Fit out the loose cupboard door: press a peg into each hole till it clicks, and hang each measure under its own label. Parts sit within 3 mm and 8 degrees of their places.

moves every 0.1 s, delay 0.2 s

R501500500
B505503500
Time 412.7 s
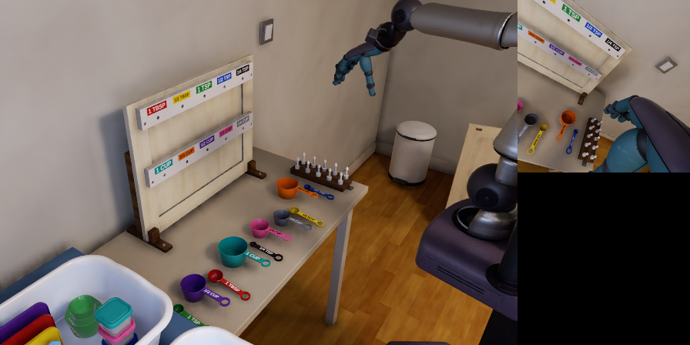C532 R569617544500600500430500572096t515488623i521606624m504606625r487607622l472604602e650563461

B516508500
B528515500
B534518500
B530516500
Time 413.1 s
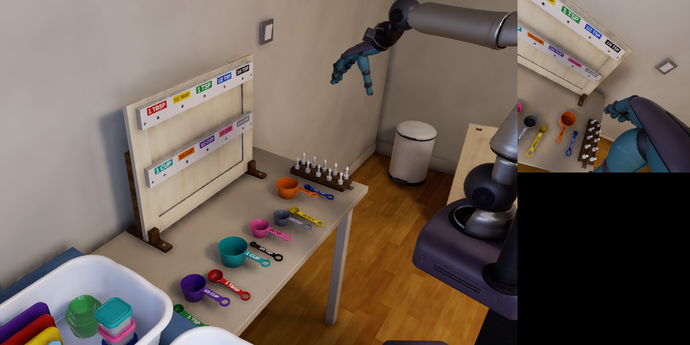C532 R568617545500600500430500572096t515488623i521606624m504606625r487607622l472604602e647563462

B517509500
hold
hold
hold
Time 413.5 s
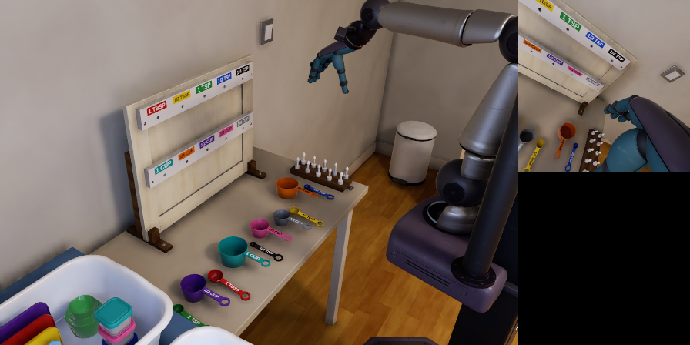C532 R552618550501600500430501572096t515488623i521606624m504606625r487607622l472604602e634563466

hold
hold
hold
hold
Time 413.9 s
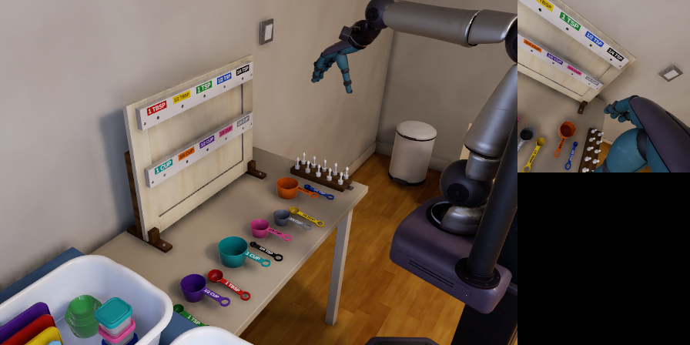C532 R555617549500600500430500572096t515488623i521606624m504606625r487607622l472604602e635563466

hold
Rm500497500
Ri498500500m500480498r500487501l500497502
Ri496500500m501453483r500460494l502476507
Ri495500500m502445459r502439468l506444494
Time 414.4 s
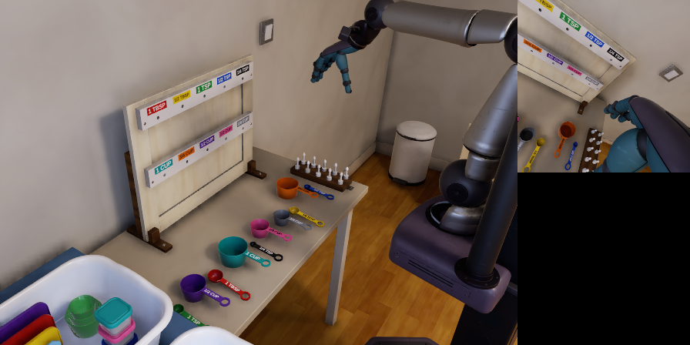C532 R554617549500600500430500572096t515488623i521606624m504604625r487606622l472604602e635563466

Rm502461454r503450451l507440465
Ri498500500m501485468r502476457l504463454
Rr501495479l501492467
Rm500500496l500501486
